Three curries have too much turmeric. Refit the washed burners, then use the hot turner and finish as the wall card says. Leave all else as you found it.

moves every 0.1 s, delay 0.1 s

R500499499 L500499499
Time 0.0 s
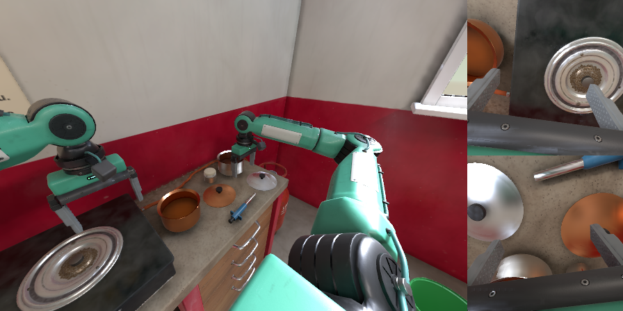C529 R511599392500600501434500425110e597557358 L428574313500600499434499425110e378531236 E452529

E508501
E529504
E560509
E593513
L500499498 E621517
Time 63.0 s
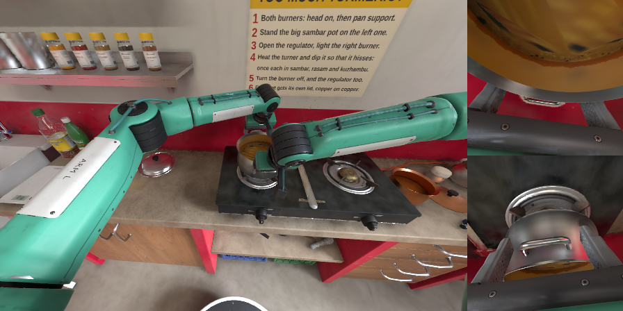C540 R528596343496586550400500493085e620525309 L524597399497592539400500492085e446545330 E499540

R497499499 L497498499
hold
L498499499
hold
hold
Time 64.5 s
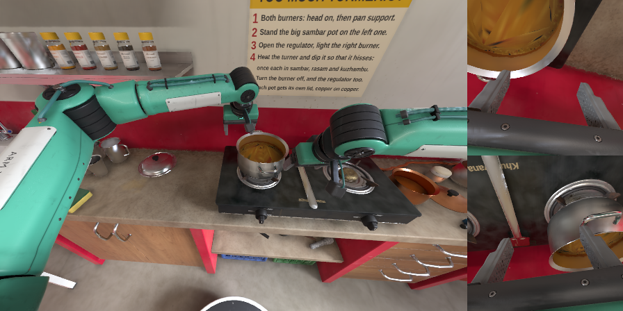C540 R556584335496587549400499493085e649533278 L499582380497592540400500493085e411534325 E499540

R553507501494503500500e526530458 L448506475501502505500
R553509502493503500500e520527461 L448509477501503506493
R552510503492503500500 L447512478502504509500
R551510503492504500497 L447513478502504510500
R552511504491504500500 L448514479503504511497
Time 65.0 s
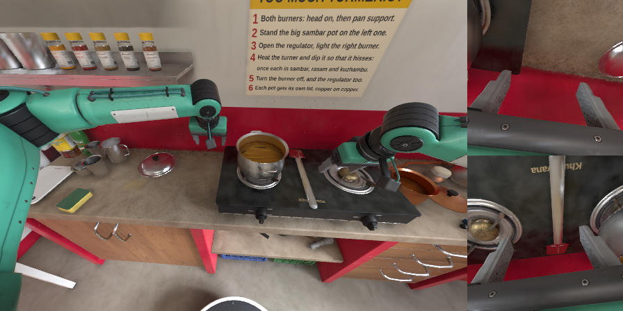C540 R585589337497592538400498498085e660548257 L472586367488589543401488498078e388535315 E499540

R552511504491504499500 L448516479503504512493e465503478
R551510504491504499500 L449516480503504512500e467503477
R551510503491504500500 L449515480503505512497e467505475
R551510504491504500500 L449515479503505511500e467507472
R552510504491504500500 L448515479503505511496e467509469
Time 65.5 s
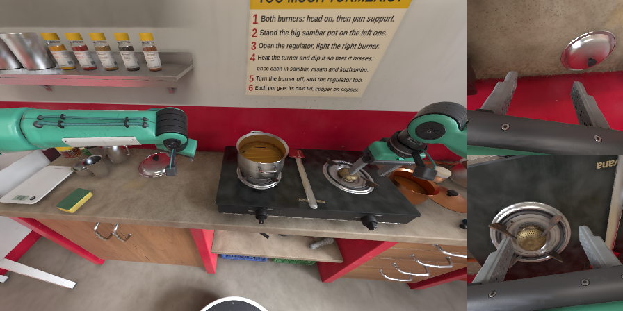C540 R613595339499598522400498505082e662554248 L445595357474583550406468506068e369538301 E499540

R551510504491504500500 L448515479503504512500e468510468
R550510504491504500500 L450514480503504512497e468512466
R550510504492504499500 L451514480503505511500e471514463
R546508504492504499500 L454513481503504510500e471514461
R535506503494503499500 L464510485502503508500e481512470
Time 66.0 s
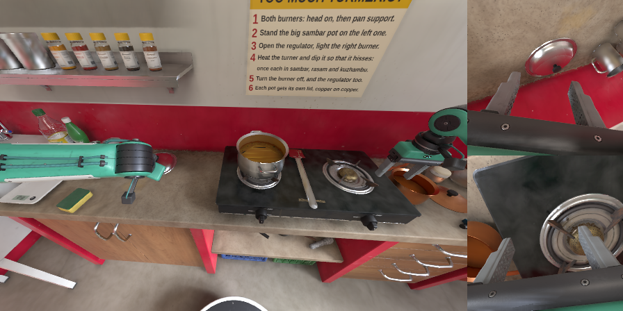C540 R641602342499600506401499512082e662555249 L419603346463573557415448511061e352545281 E499540

R524504502496502499500 L476507490502502506500e487509479
R512501501 L488503495
hold
L499499499
hold
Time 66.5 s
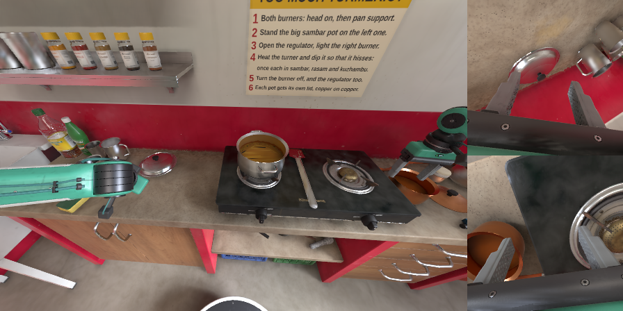C540 R650603343500600500401500515082e661554251 L410605343460569560419442512061e348547275 E499540

hold
hold
L500500499
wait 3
B500499500
B499495500
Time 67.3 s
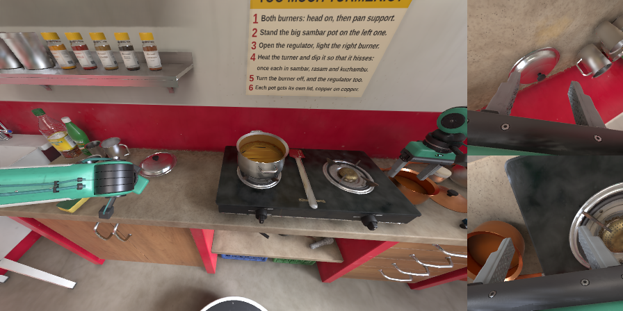C540 R650603343500600500401500515082e662554251 L410605343460569560419442512061e349547275 E499540

B498490501
R501500499 B497485501
B496479501
B494474501
L501499499 B493469502
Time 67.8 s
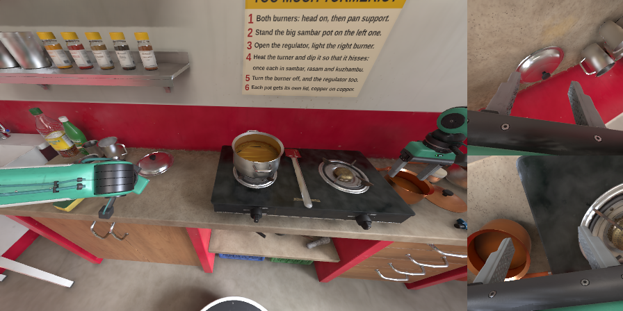C540 R650603343500600500401500515082e664554250 L410605343460569560419443512061e351547275 E499540

B492464502
B492460502
B491455502
B490451503
B489447503
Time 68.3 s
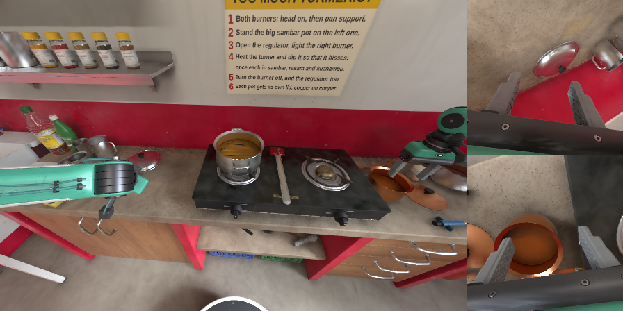C540 R650603343500600500401500515082e665554250 L410605343460569560419443512061e352547274 E499540

B488443503
B488440503
B487437503
B486434504
B486432504
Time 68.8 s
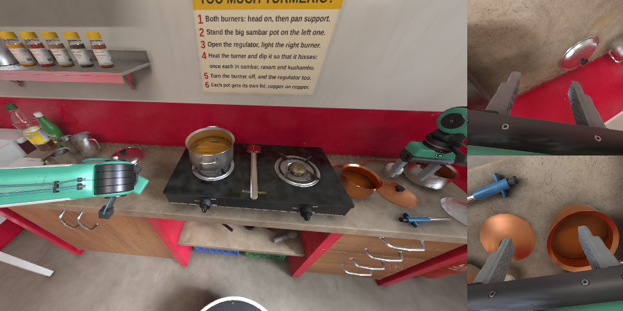C540 R650603343500600500401500515082e665554250 L410605343460569560419443512061e352547274 E499540

B486430504
B485428504
B485427504
B485426504
B485426504
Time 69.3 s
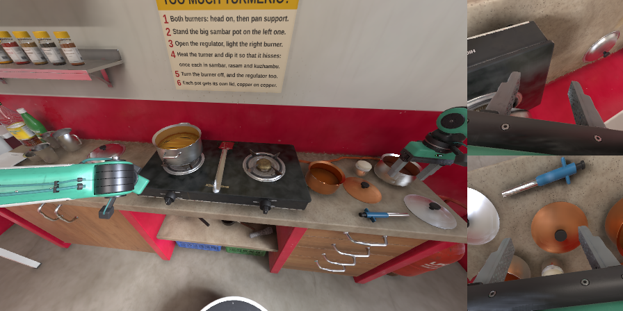C540 R650603343500600500401500515082e666554250 L410605343460569560419442512061e353547274 E499540

B485427504
B485426504
B485427504
B485428503
B485430503
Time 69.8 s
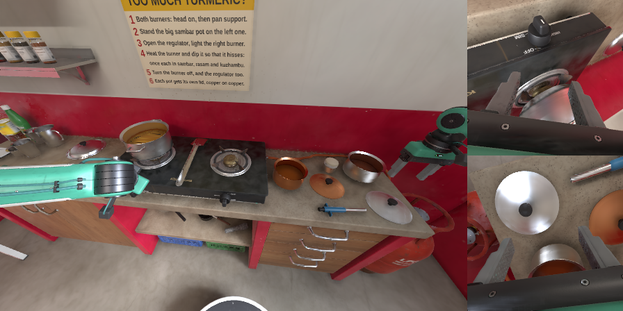C540 R650603343500600500401500515082e665554250 L410605343460569560419442512061e352547274 E499540

B486432504
B487434504
B487437503
B487440503
B488443503
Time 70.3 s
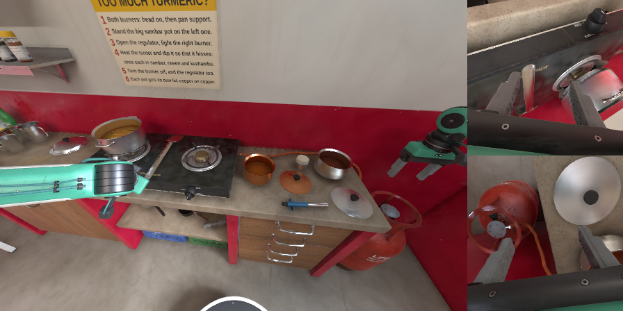C540 R650603343500600500401500515082e664554250 L410605343460569560419442512061e351547274 E499540

B489446503
B490451503
B491455503
B492460502
B492464502
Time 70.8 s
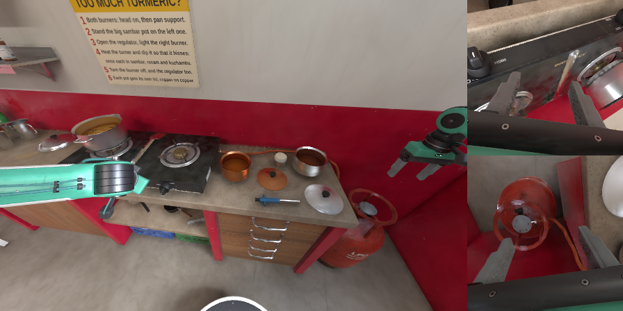C540 R650603343500600500401500515082e663554251 L410605343460569560419442512061e350547275 E499540

B493469502
B494473501
B496478501
B497484501
B498490501
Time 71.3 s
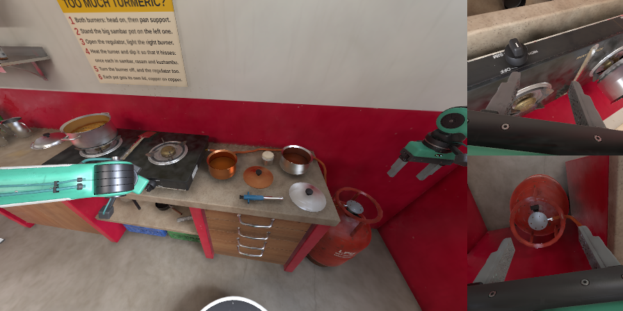C540 R650603343500600501401500515082e661554251 L410605343460569560419442512061e349547275 E499540

hold
hold
hold
hold
hold
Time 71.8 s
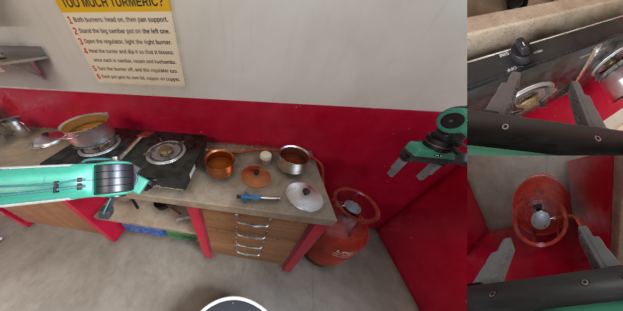C540 R650603343500600500401500515082e662554251 L410605343460569560419443512061e349547275 E499540

R501509499
R501521499501500500500
R502534498502500500500
R504544498503500499500
R505550498
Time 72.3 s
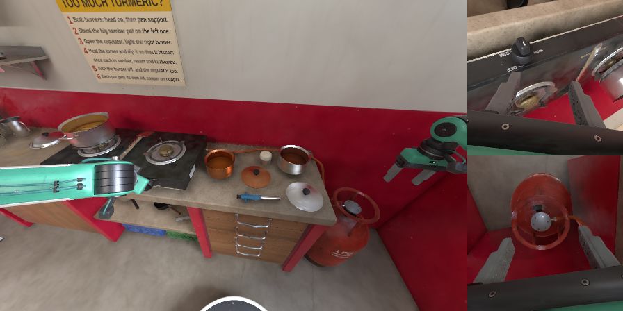C540 R651614343500600502401500515082e662556249 L410605343460569560419442512061e349547275 E499540

R504551498502500500500
R505551499503500500500
R505551498503500499500
R505549498503500499500
R504545499503500499500
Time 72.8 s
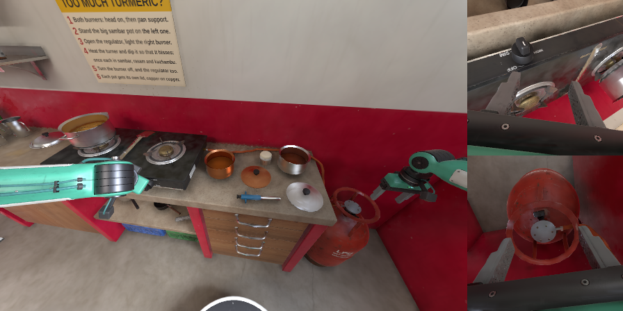C540 R654642342501600506401500515082e661559251 L410605343460569560419442512061e349547275 E499540

R503535499
R501523499502501500500
R500511499
hold
hold
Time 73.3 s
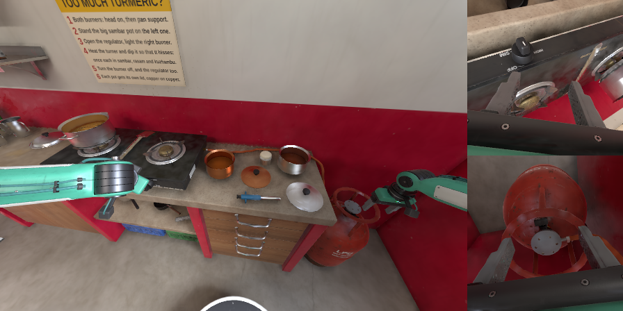C540 R655657342501600509401500515082e661561254 L410605343460569560419442512061e349547275 E499540

hold
hold
R503506504500499500489
R507516510500499500469
R511527517
R514534522500499500483
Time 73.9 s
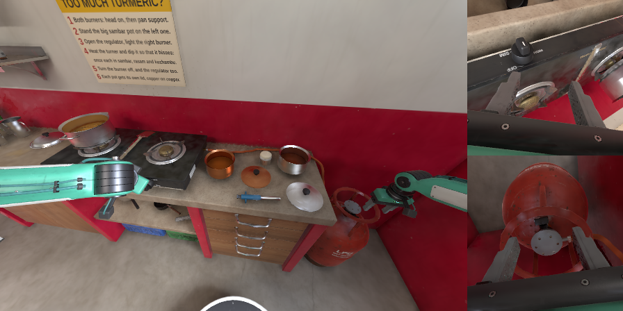C540 R657662345501600508401500515050e659562262 L410605343460569560419442512061e349547276 E499540

R513537520
R510536515501499499500
R506534508
R503532504e489516521
R501531501e489515519
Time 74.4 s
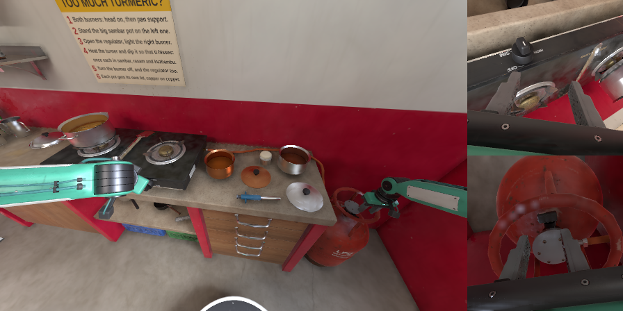C540 R663682353501600508401500513039e653570277 L410605343460569560419442512061e349547275 E499540

R499529500
R499525499 L499500499
R499519499
R499514500
R500510500
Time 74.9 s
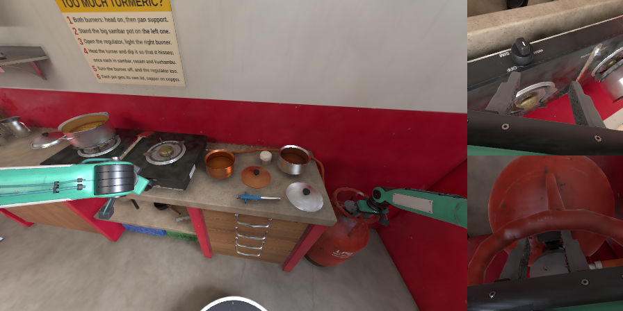C540 R663696353501600508401500513039e649578282 L410605343460569560419442512061e349547275 E499540

R500508499
R502509499500500500487
R501508499
R502505499500500499484
R500502499
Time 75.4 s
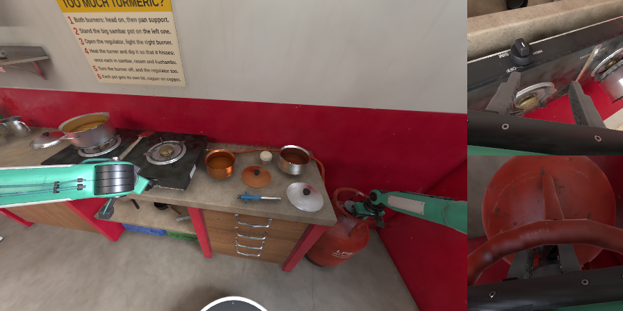C540 R662700354500600509401499513018e648581284 L410606343460569560419443512061e349547275 E499540

R500500498500500499491
R499499499
R499499498
hold
R499499498500500499500
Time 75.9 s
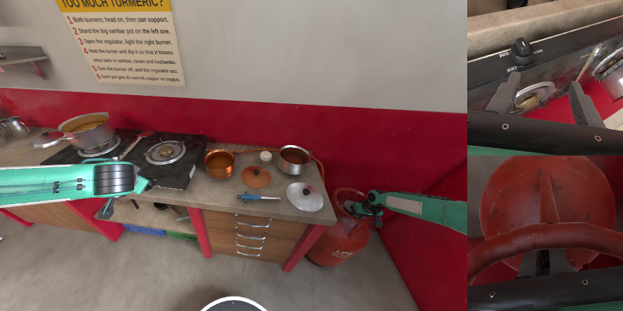C540 R661701354500600509401499513010e647580284 L410605343460569560419442512061e349547275 E499540

hold
hold
R499499498500500500512 L501505501
L502512502
L503518504
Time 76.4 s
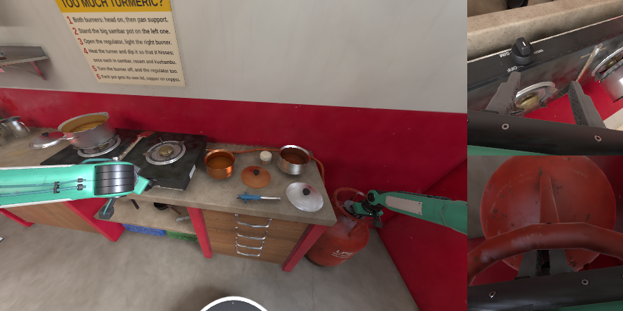C540 R661701354501600508401500514022e647581284 L411607343460569560419442512061e349548277 E499540

R500496499 L503521505
R500487499 L504521505
R500475499e507483494 L504520504
R500459499e511474489 L503517503
R499449499e513470482 L502512502
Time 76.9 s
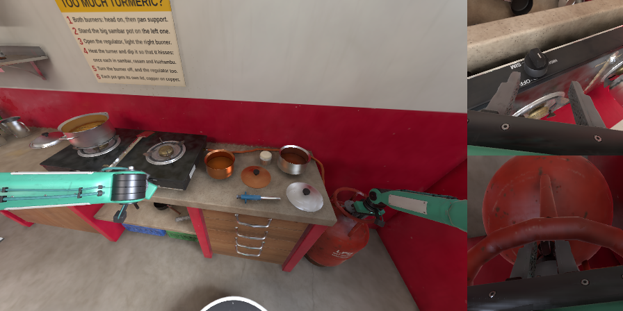C540 R661693354501600509401500513022e651573280 L413618346459569560419442512061e352552283 E499540

R496444497 L500506500
R493444495
R489444494
R486444493
R484444493
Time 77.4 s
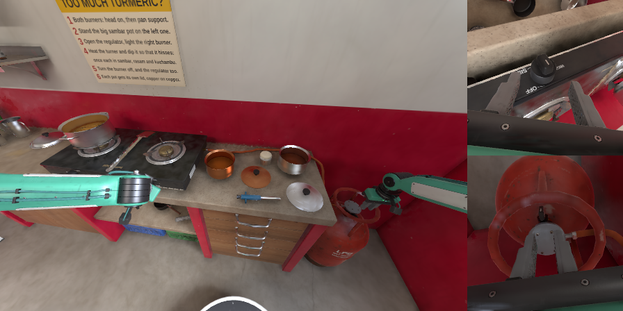C540 R658664352501600509401500513022e658561265 L413621347460569560419442512061e353553284 E499540

R483445493
R479447494499502500500
R473450494499504500503
R465456495499507501500e500492495
R458462496499509501503e499492502
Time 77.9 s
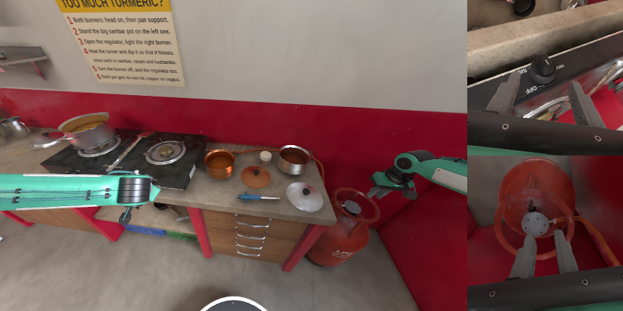C540 R646637349502600509402500518025e661558256 L413621347460569560419442512061e353552284 E499540

R451471498499512501500e497492511
R447479498499514501504e495492518
R444486500499515501500
R444491500499515501503
R443494500499516501500
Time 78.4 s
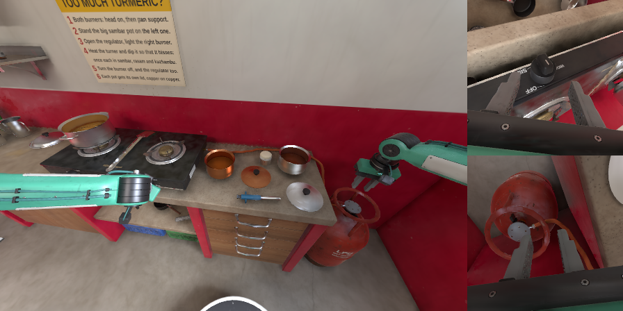C540 R619625349502600507409499541035e658553264 L413620347460569560419442512061e353552284 E499540

R443496500499516501503
R443497500499516501500e484488537
R443496500499517501504
R443495501500517501500
R443497501500516501503
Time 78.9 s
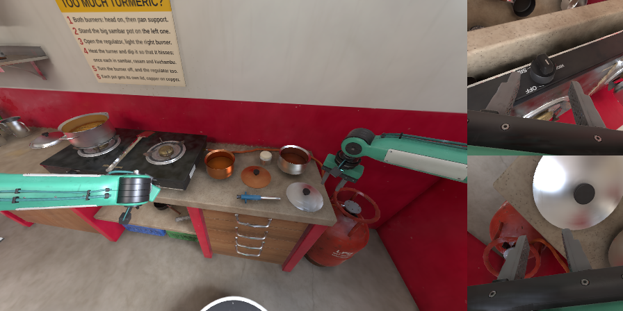C540 R592623349503600505423499564042e652549279 L413620347460569560419442512061e353552284 E499540

R444497501499516501500e472490541
R443496500499517501504e470489540
R443496500500517501500e467492539
R444496500500516501503e464493538
R444496501500516501500e463494536
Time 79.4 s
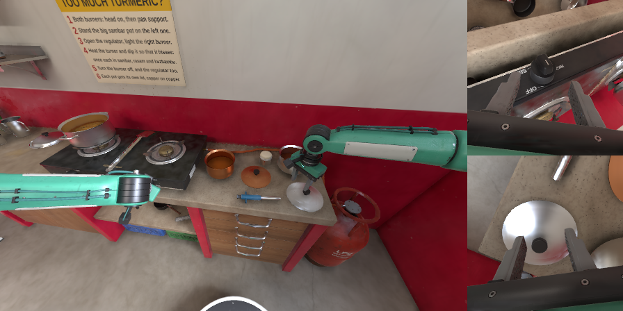C540 R559622349502600503449499586052e633543304 L413620346460569560419442512061e353552283 E499540

R443496501500517501504e460497535
R443497500499517501500e457497533
R444497500500516501503e456497530
R446496500500516501500e455498527
R449496500500515502500e456499523
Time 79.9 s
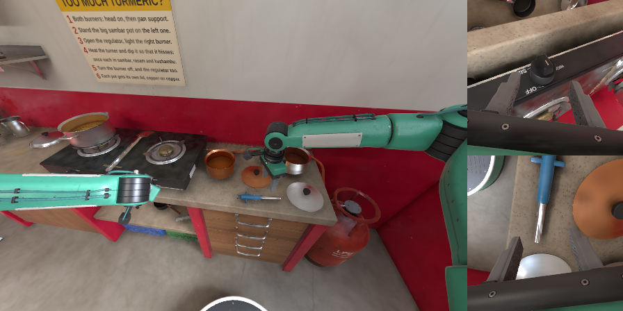C540 R528620350502600501477500597059e610541321 L413620346460569560419442512061e353552283 E499540

R460497500500511502500e467500516
R473499500500508501500e475501511
R487499500
hold
hold
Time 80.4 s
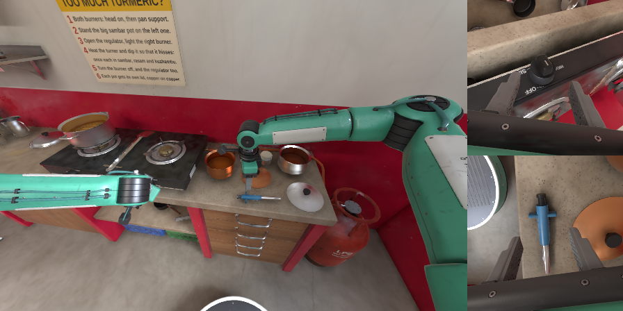C540 R513619350501600500493500600059e599541326 L413621346460569560419442512061e353552283 E499540

hold
hold
hold
R502499499 L502499499
R503500499
hold
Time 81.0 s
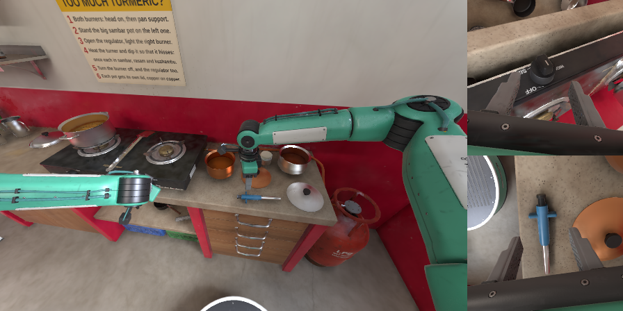C540 R513620350500600500493500600059e600541325 L413620346460569560419442512061e353552284 E499540

hold
hold
R506508498500500500496 L499503504
R512519497500500500488 L496509510
R518531496500499500500 L495512512e502502504
R520538495 L494513512e502500504
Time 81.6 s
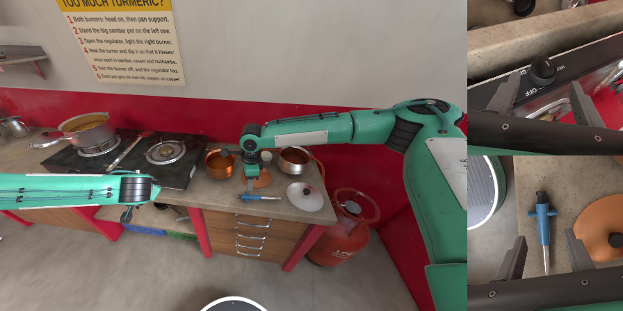C540 R516625350500600500492500600047e603545325 L412623349460569560419442512061e354553285 E499540

R515537496 L494512512e501503503
R509532497500499500500 L494512511e501505503
R503525499 L494510509
R501519499501500500497 L495508506
R501510499501500500497 L498504503
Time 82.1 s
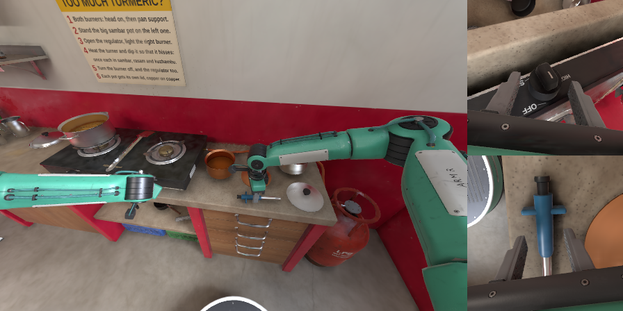C540 R521643348500600500491500600047e604553325 L408630355460569560419442512061e354555285 E499540

R501503499500500500500
hold
R500499499500500500460 L500498499500500500460
R500499499500500500460 L500498499500500500460
R501499499500500500476 L501499499500500500460
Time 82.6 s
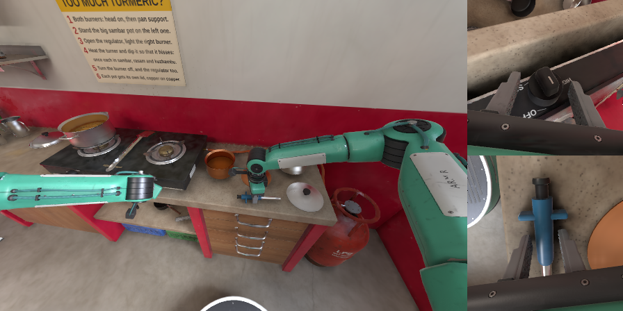C540 R521645348501600500491500600021e604554325 L408631356460569560419442512049e354555285 E499540

L501499500500500500460
hold
hold
R500487499
R500474499e502485498
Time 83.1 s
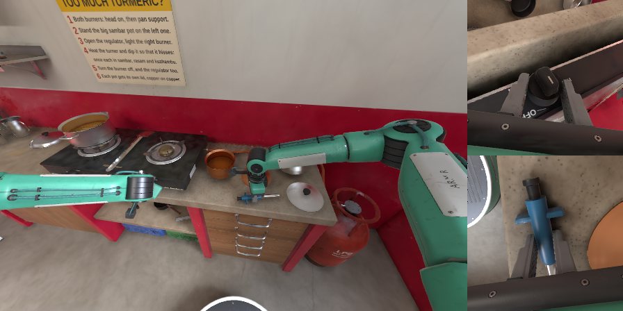C540 R521643348501600500491500600020e605553325 L408631356460570560419443512041e354555285 E499540

R500459499e504478496
R499450499500499501500e505474494
R492447501501495502500e502474495
R484451503502490504500
R477465505502485505500
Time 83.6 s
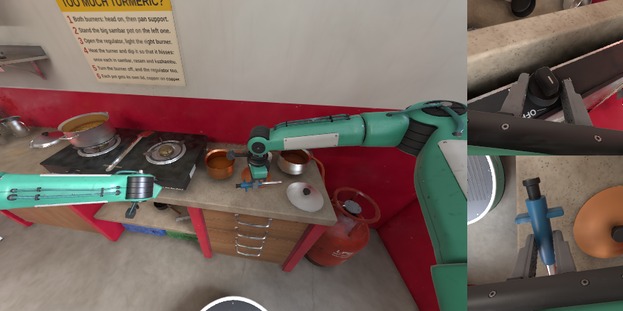C540 R518618349497600502484498599020e606540323 L408631356460570560419443512041e354555286 E499540

R473479506502483505500
R471489506503482506500
R472494506503482507500
R472497506503482507500e486506507
R472497506504481506500
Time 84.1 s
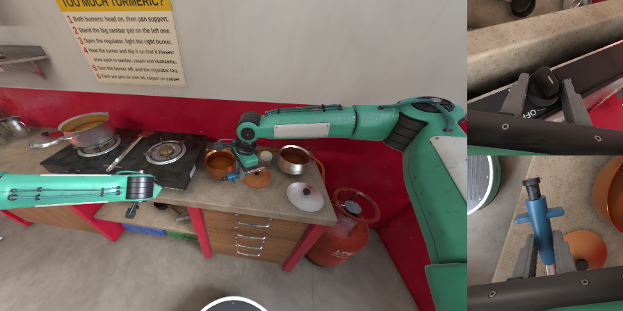C540 R503612353486599504453490588020e599542326 L408631356460570560419443512041e354555286 E499540

R471497505504481506500
R472497505503482507500
R472497505503482507500
R472497506504482506500
R472497505503482506500e483510506
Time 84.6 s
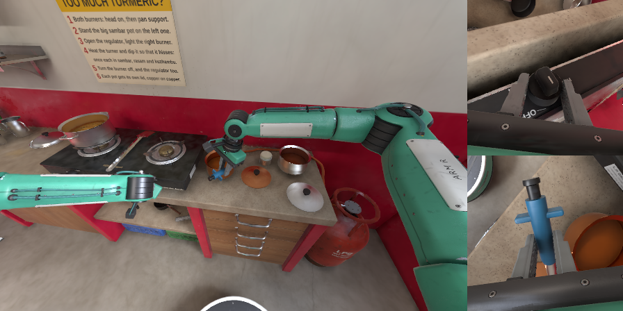C540 R487611356474596503428478566020e590547330 L408631356460570560419443512041e354555286 E499540

R471496505503482507500e481509506
R472497504503482507500
R472497504503482507500
R472497504504482506500
R473497504504482506500
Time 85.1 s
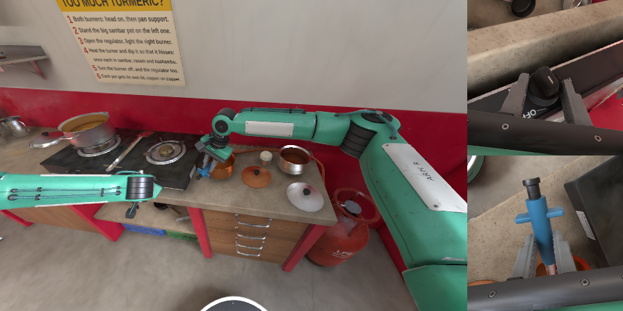C540 R473610359463593498415467540020e583551332 L408631356460570560419443512041e355555286 E499540

R472496504503482507500
R473497504503482507500
R473497504503482506500e473512503
R472496504504482506500e472510502
R472496504504482507500e472510501
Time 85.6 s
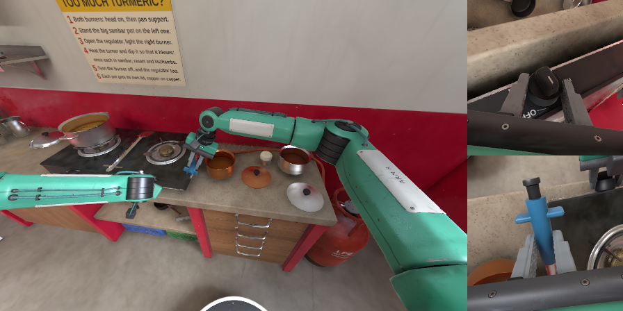C540 R456609362455588488411455504020e568559334 L408631356460570560419443512041e355555286 E499540

R473497503503481507500
R473496504503481506500
R473496503503482506500
R474496503503483506500
R476496503503484506500
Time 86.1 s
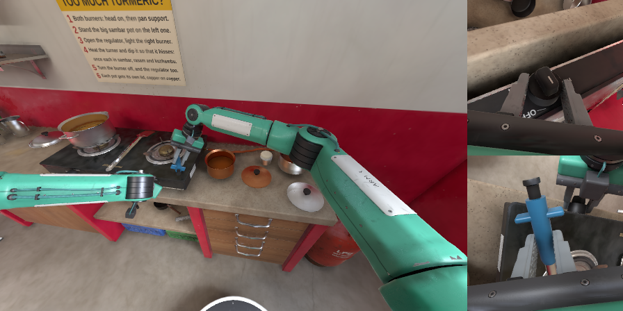C540 R441607364451584477421446473020e550564333 L409630356460570559419443512041e355555286 E499540

R481497502503487505500
R488498501502491504500
R495498500
R499499500501499501500
R501499499
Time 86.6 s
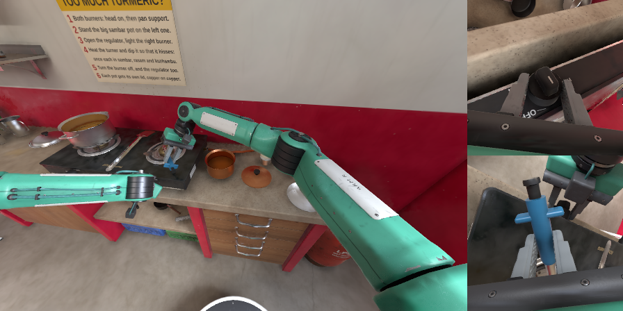C540 R435606365450582472429443460020e541566331 L409630356460570559419443512041e355555286 E499540

hold
L501499499500500499500
L501499500500500496500
L501499499499500492500
L501499499498500487500
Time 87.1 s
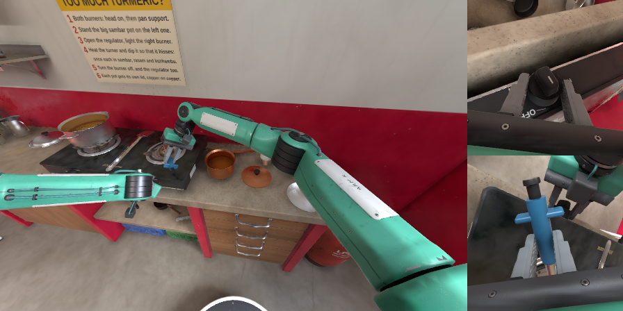C540 R435606365450582472429443460020e542566331 L409630356464572559416448513041e353555283 E499540

L501499499498500483500
L502499499497500481500e487499476
L502499499497500481500
L502499499497500482500
L502499499498500482500
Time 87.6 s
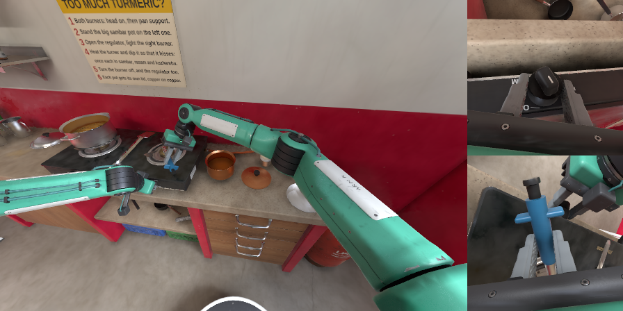C540 R435608365450582472429443460020e542567332 L409632356488583555404476514041e348557273 E499540

L502499499498500481500
L502498499497500481500
L502499499497500482500
L502499499497500482500
L502499499497500482500
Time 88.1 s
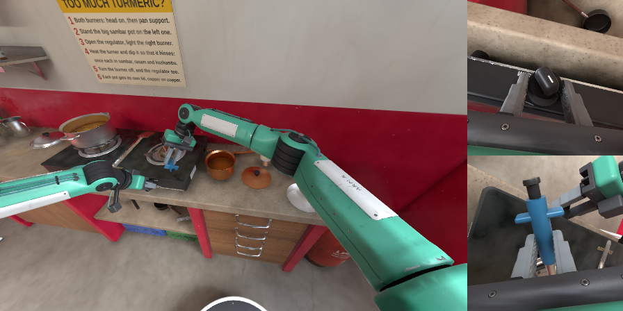C540 R435608365450582472429443460020e542567331 L410632356520584550402515515041e343559260 E499540

L502499499497500482500
L502499499498500482500
L502499499498500482500
L502498499497500482500
L502498499497500482500
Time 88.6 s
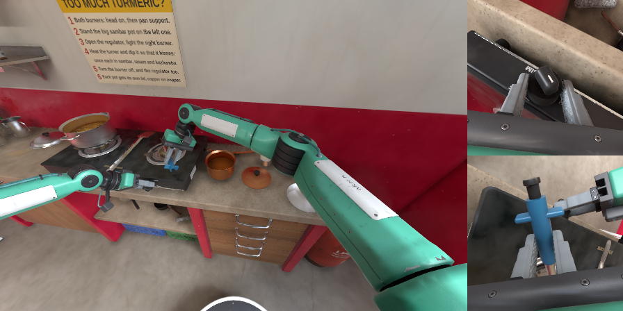C540 R435608365450582472429443460020e542567331 L410632356549574546414549513041e341561253 E499540

L503498499497500482500
L503499499497500482500
L503499499497500482500
L503498498497500482500
L503498499497500486500
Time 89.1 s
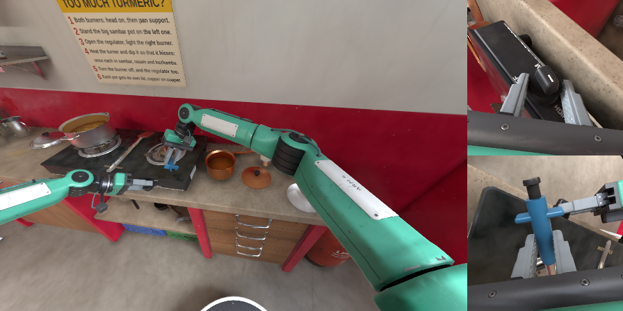C540 R435608365450582472429443460020e542567331 L411632356572555543436576510041e341565252 E499540

L502498499498500490517
hold
hold
L502500498499500500500
hold
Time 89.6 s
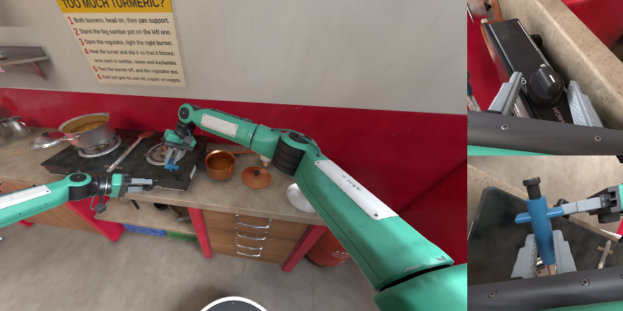C540 R435608365450582472429443460020e542567331 L411631356577549542443582509058e341567252 E499540

L500499499
hold
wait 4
L502499498
hold
hold
